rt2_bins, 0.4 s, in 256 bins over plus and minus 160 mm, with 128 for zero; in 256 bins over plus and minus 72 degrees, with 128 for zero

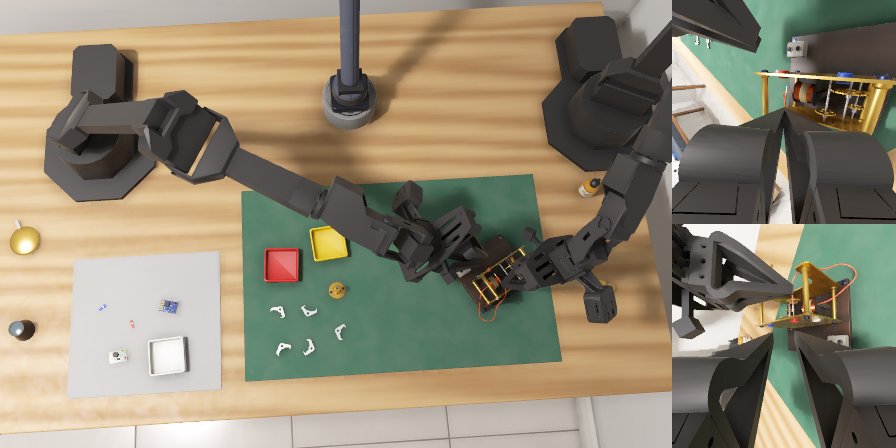R 330 183 104, 6 79 -61, 37 -59 -72, 19. L 376 233 85, 22 -52 -82, -39 73 -56, 0. Camera 530 -54 1071, -27 1 -96, 6 100 0

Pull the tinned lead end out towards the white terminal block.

0 128 128 128 128 128 128 181 126 124 128 128 128 128 255
